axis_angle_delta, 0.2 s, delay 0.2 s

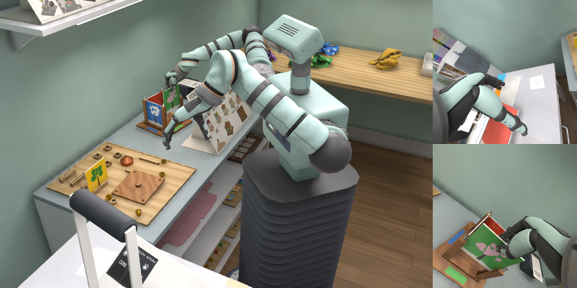R 314 -631 212, 7 -7 -100, 54 -84 9, 0, tips 12 32 104, 20 43 106, 5 43 105. L 471 260 512, 0 0 -100, -100 0 0, 81, tips 13 10 103, 18 -89 104, 3 -90 105. Base. Camera 671 1049 1036, -27 -79 -55, -95 33 0

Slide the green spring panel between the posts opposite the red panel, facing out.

right position: 0.0 0.1 -4.5; rotation: 0.31 -0.91 0.28 0.2; thumb: 0.2 1.2 -0.4; index: -0.2 -0.6 -0.2; middle: -0.1 -0.6 -0.3
left position: 0.0 0.0 0.0
base: 0.0 0.0 0.0
